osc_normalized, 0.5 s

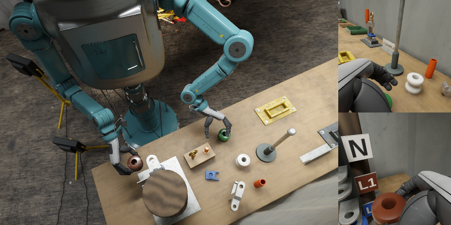R 480 -30 164, 36 60 -72, 86 -51 0, 39, tips 15 20 124, 20 70 125, 4 77 125. L 422 342 108, 73 -9 -68, -13 -99 0, 70, tips 15 -5 125, 21 -89 125, 4 -90 125. Base. Camera 717 131 1050, -43 2 -90, 21 97 -8

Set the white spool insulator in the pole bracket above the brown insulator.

[-0.022, 0.173, 0.029, -0.001, -0.002, -0.068, 0.50, 0.000, 0.000, 0.000, 0.000, 0.000, 0.000, 0.000, 0.000, 0.000, 0.371, 0.488, -0.150, 0.008, -0.008, 0.103, -0.46, 0.000, 0.000, 0.000, 0.000, 0.000, 0.000, 0.000, 0.000, 0.000, 0.000, 0.000, 0.000]
